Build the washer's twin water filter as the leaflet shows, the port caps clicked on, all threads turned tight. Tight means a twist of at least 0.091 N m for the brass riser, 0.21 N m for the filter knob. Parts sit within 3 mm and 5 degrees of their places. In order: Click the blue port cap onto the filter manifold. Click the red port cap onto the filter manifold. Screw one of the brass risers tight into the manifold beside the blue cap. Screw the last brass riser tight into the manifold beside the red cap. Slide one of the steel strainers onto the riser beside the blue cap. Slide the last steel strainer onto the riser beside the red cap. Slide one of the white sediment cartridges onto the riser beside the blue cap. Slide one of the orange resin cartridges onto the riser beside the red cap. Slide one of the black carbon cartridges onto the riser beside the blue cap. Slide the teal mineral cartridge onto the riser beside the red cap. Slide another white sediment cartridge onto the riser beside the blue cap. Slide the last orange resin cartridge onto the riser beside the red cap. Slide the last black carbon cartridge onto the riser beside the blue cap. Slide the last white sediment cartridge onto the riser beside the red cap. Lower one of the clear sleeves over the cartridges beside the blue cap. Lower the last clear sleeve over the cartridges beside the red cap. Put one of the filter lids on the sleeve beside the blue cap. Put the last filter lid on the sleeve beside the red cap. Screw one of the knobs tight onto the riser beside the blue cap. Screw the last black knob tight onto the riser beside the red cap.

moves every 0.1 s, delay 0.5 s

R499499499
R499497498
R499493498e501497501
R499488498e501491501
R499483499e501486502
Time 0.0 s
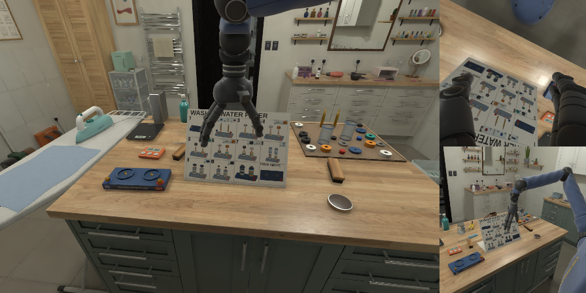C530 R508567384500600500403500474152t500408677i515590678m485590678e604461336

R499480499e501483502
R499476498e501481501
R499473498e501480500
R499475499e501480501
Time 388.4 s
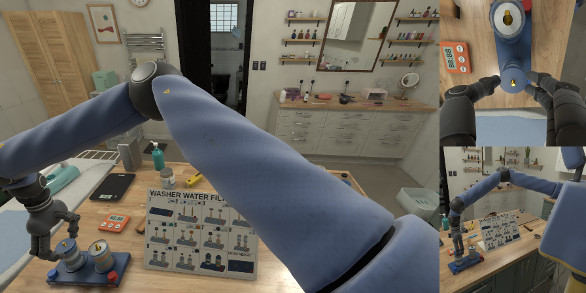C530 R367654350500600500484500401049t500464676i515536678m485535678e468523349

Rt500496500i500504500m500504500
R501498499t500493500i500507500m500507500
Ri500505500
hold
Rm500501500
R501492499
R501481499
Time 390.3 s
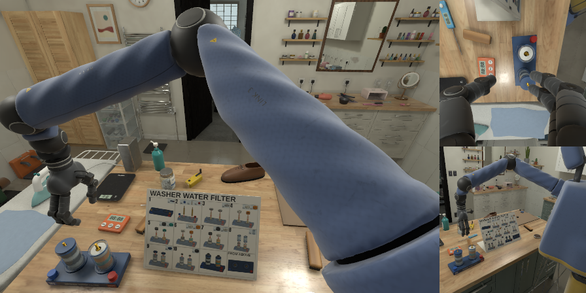C530 R390621366499600500484500401066t500455677i515544678m485544678e497498358

R559490527e550493507
R559494525e550495506
R560497524e549497504
R560500523e549499503
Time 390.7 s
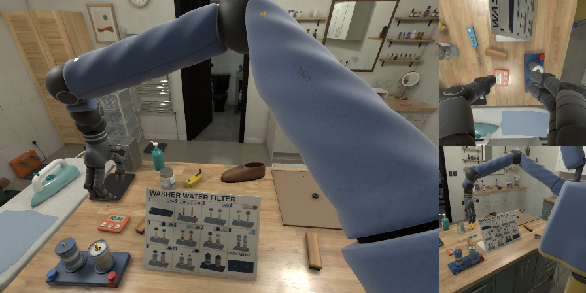C530 R413609380499600500484500401066t500455677i515544678m485544678e520488362

R561503522e549502502
R561504522e548503501
R561506521e547505500
R561508520e546506498
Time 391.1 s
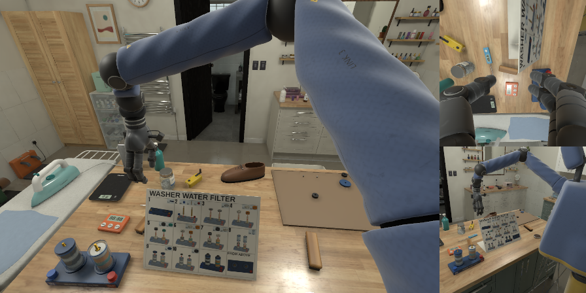C530 R439606392499600500484500401066t500455677i515544678m485544678e543485365

R560510519e544508497
R560510519e543509496
R561511519e545514497
R561512518e549526499
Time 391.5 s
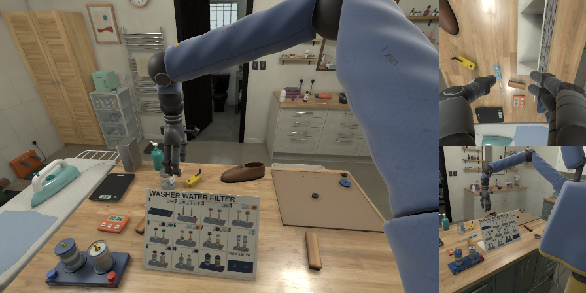C530 R466607403499600500484500401066t500455677i515544678m485544678e566486365

R561513518
R561514518
R560514517
R560515516e533513491
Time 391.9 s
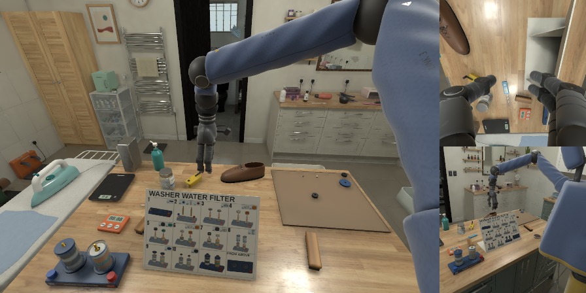C530 R493612413499600500484499401066t500455677i515544678m485544678e587489363

R560516516e536522492
R560516516e538529492
R562518516501501499500e533525491
R561517516e527518490
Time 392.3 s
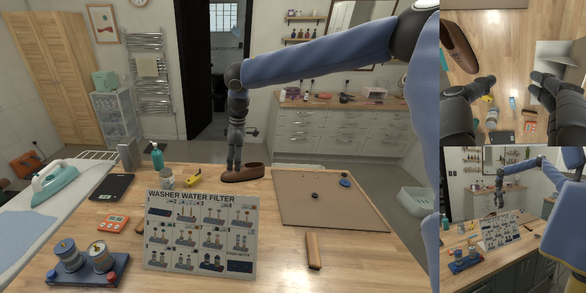C531 R520619421499600499485499401066t500455677i515544678m485544678e606498360

R559516516501500499500e525520491
R560517515e527529492
R561518515e524527492
R561518515e517518493
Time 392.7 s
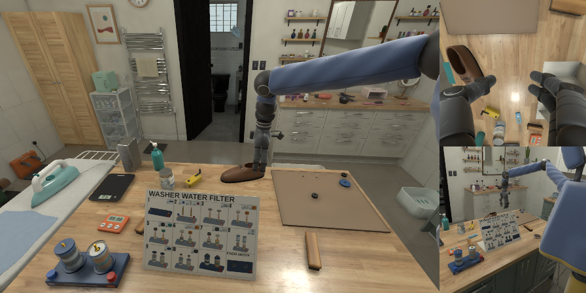C530 R547627429499600499484499401066t500455677i515544678m485544678e623508355

R560517516e514519495
R560517515e514527497
R560517515
R561518516
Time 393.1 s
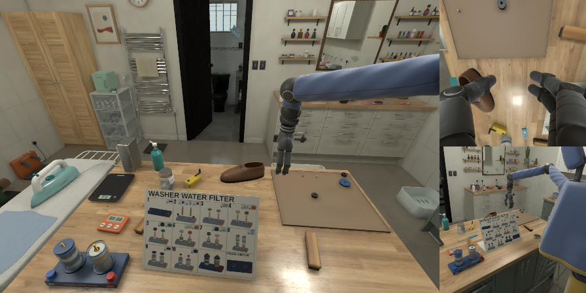C530 R574636437499600499484499401066t500455677i515544678m485544678e635517351

R560517516e502523504
R560517516e500525505
R559517515
R559517516
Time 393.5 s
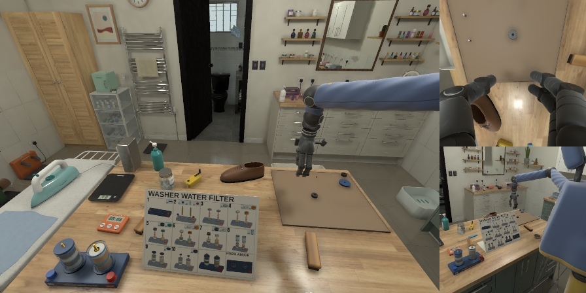C530 R601644445499600499484499401066t500455677i515544678m485544678e641526348

R559517516
R559517516
R553515515
R543513511
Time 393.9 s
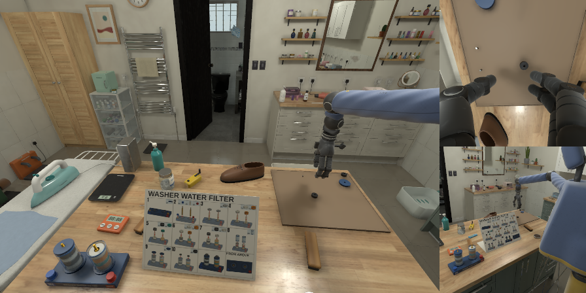C530 R628653453499600499484499401066t500455677i515544678m485544678e642535349

R535512509e461539527
R528513508e457546527
R520516506e458555522
R510515503e467552515
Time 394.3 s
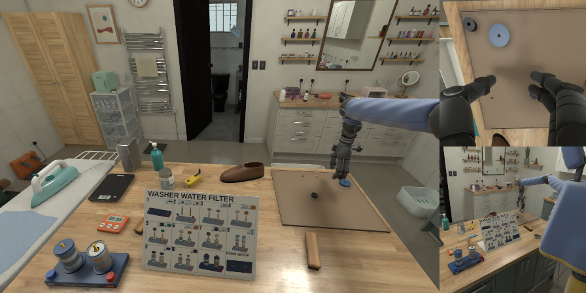C530 R655661460499600499484499401066t500455677i515544678m485544678e633545357

R502507500e481533507
Re492516502
R497497495501500499500
hold
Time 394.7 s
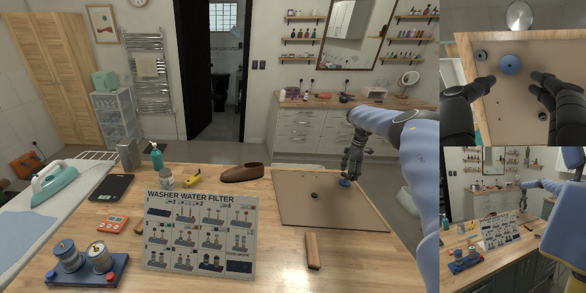C531 R671668465499600499484499401066t500455677i515544678m485544678e619561366

R497498496
hold
hold
hold
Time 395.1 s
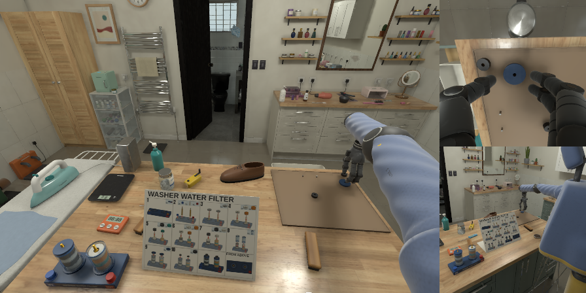C531 R674672466499600499484499401066t500455677i515544678m485544678e615567367

hold
R498505494
R498513494
R498517494
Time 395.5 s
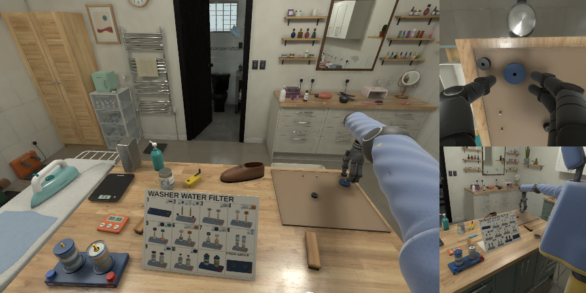C531 R674672467500600500484500401066t500455677i515544678m485544678e615567367

R498516495
R497513495
R497508496e494520499
R497502496e494517500
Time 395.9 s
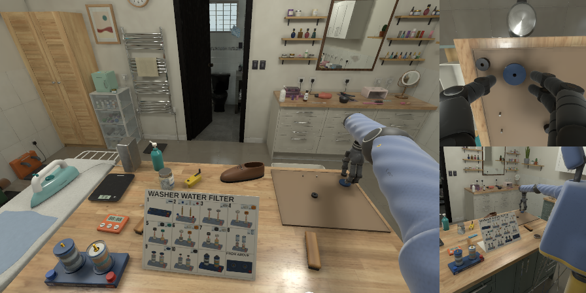C531 R674675466500600499484499401066t500455677i515544678m485544678e615569367

Re496512500
hold
Rt500504500i500496500m500496500
Rt500505500i500495500m500495500
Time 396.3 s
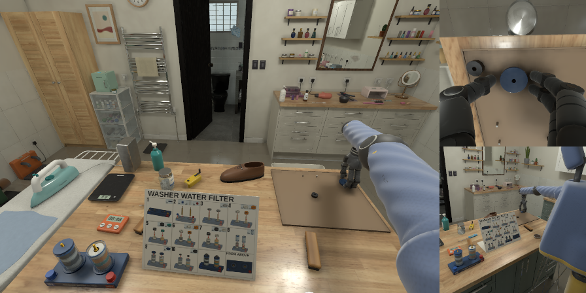C531 R674682466500600499484499401066t500455677i515544678m485544678e613574367

Rt500505500i500495500m500495500
Rt500505500i500495500m500495500
Rt500505500i500495500m500495500
Rt500505500i500495500m500495500
